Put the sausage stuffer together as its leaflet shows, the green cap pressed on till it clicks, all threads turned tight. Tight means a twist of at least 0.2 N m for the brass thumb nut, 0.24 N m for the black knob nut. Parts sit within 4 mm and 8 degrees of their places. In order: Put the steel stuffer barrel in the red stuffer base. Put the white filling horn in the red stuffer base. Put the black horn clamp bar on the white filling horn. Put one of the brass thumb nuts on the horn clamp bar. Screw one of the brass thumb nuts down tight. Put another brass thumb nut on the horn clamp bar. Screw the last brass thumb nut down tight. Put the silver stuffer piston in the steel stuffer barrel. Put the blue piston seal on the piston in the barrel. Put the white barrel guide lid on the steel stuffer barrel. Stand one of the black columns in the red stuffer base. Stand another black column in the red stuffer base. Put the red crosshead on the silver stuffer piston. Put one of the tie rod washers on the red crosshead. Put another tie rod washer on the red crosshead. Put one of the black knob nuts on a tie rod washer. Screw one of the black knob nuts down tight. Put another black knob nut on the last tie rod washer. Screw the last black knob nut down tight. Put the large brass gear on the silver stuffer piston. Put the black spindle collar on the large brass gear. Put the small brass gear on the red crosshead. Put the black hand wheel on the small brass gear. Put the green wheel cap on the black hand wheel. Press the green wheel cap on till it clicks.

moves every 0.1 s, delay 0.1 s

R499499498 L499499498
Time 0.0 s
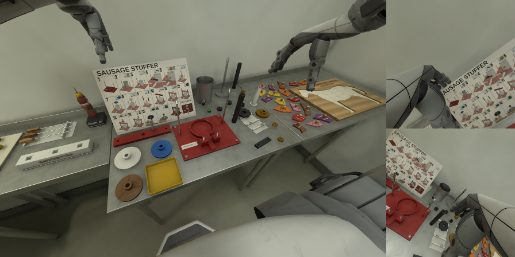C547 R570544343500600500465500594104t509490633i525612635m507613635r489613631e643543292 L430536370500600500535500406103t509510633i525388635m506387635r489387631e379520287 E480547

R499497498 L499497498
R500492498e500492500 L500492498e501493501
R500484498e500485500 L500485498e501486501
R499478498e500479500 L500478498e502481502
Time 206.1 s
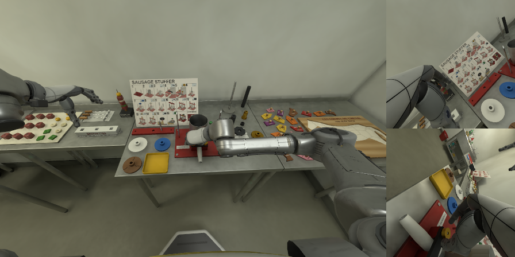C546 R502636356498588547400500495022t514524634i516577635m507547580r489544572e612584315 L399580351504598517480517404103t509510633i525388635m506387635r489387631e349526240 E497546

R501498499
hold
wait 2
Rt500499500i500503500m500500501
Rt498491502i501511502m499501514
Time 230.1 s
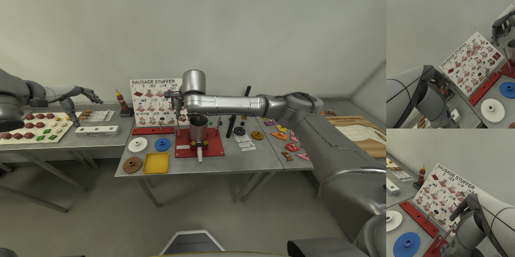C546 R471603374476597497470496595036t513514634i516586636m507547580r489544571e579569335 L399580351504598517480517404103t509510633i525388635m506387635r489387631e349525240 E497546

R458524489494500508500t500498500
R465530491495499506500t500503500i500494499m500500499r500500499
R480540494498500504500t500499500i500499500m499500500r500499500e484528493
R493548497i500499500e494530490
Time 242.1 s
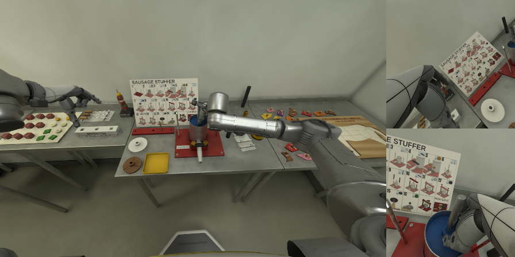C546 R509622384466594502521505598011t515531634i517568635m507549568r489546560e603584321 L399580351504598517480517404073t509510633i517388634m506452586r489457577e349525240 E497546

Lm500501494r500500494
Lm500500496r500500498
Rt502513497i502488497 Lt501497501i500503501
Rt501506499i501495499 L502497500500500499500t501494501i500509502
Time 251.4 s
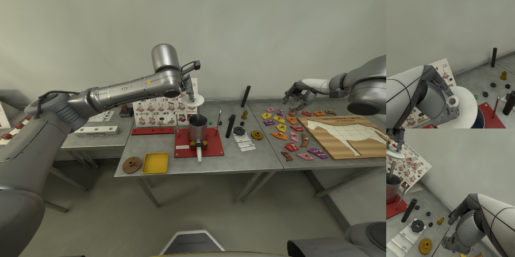C546 R601581362495599516470483594017t515527634i517574635m507547580r489544571e649520251 L505583384534594501505499400012t515470634i517431635m507452567r489453560e407560326 E497546

L510511501t502481494e512509503
L499511499t502481494
Lt502481495
Lt501482495
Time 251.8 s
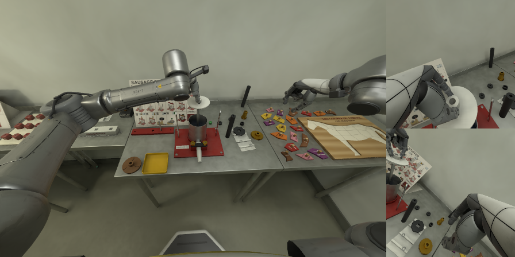C546 R600581362495599516470483594017t515527634i517574635m507547580r489544571e649520251 L506587384534594502505500400012t515470634i517431635m507452567r489453560e409563326 E497546

Lt501482495
Lt502481494
L500500499t502481494
L499502498t502481494
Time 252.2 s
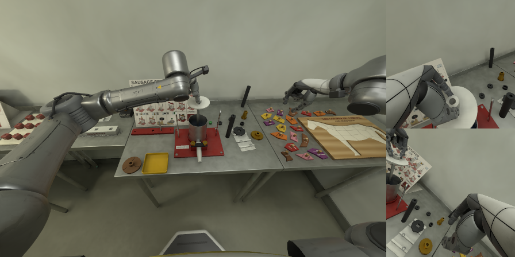C546 R601581362495599516470483594017t515527634i517574635m507547580r489544571e649520251 L507587384534594502505500400012t515470634i517431635m507452567r489453560e409563326 E497546

L499504498t501482495
L499504498t501482495
L499503499t501482495
L499503499t501481495
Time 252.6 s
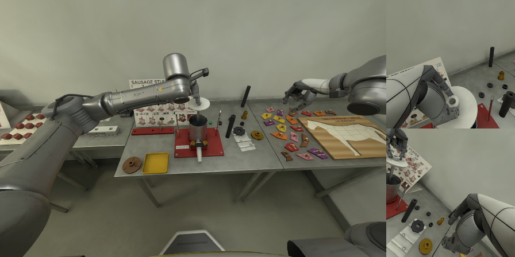C546 R601581362495598516470483594017t515527634i517574635m507547580r489544571e649520251 L507589384534594502505500400012t515470634i517431635m507452567r489453560e409565326 E497546

L499503499t501481494
L498503498t501481494
L498502498t501481494
Lt501482495
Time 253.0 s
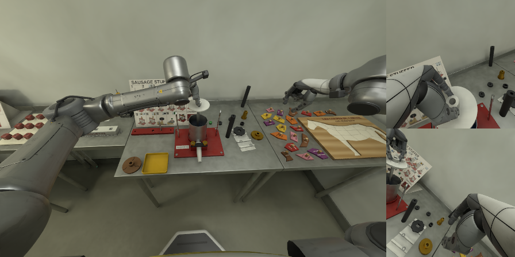C546 R601581362495599516470483594017t515527634i517574635m507547580r489544571e649520251 L507591384534594502505500400012t515470634i517431635m507452567r489453560e409566326 E497546

L499499499t501482495
Lt501482495
Lt501481495
L499506499t501481494
L499517499t501481494
L499526499t501481494
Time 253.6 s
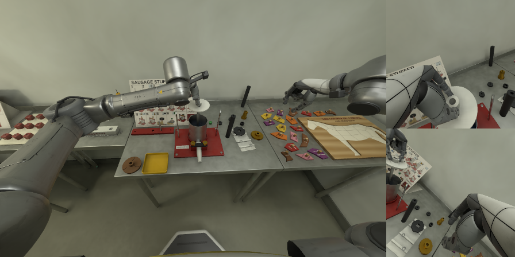C546 R601581362495598516470483594017t515527634i517574635m507547580r489544571e649520251 L507593384534594501505500400012t515470634i517431635m507452567r489453560e409568325 E497546

L499529499t501482495
L498531498t501482495
L499529498501501499500t501482495e499517495
L499524498t501481495
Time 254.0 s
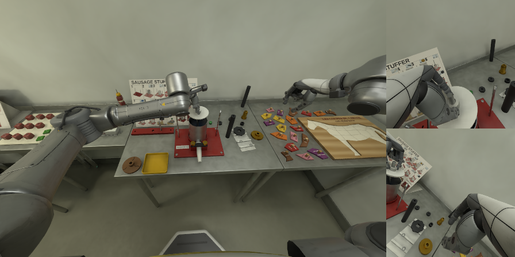C546 R601581362495599516470483594017t515527634i517574635m507547580r489544571e649520251 L507606384534594501505500400012t515470634i517431635m507452567r489453560e409576323 E497546

L499517499t501481494
L499509499t501481494
Lt501481494
Lt501482495
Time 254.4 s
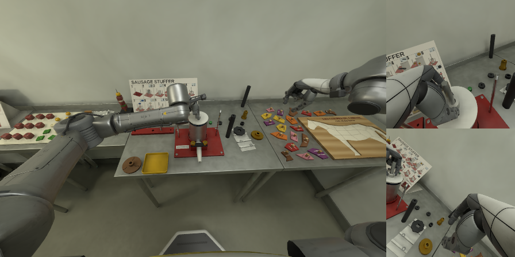C546 R601581362495598516470483594017t515527634i517574635m507547580r489544571e649520251 L507612384534594502504500400012t515470634i517431635m507452567r489453560e409579322 E497546

Lt501482495
Lt501482495
Lt501481495
Lt501481494
L498499498t501481494
Lt501481494
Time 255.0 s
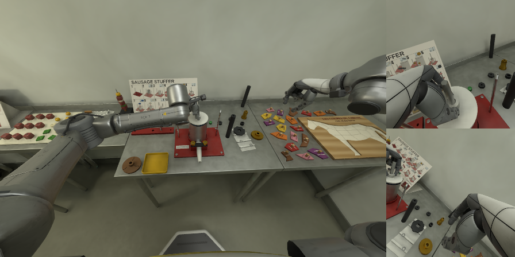C546 R601581362495599516470483594017t515527634i517574635m507547580r489544571e649520251 L506612384535594502505500400012t515470634i517431635m507452567r489453560e408579322 E497546

Lt501482495
Lt501482495
Lt501482495
Lt501481495
L499499500t501481494
L500500500t501481494
L500502499t501481494
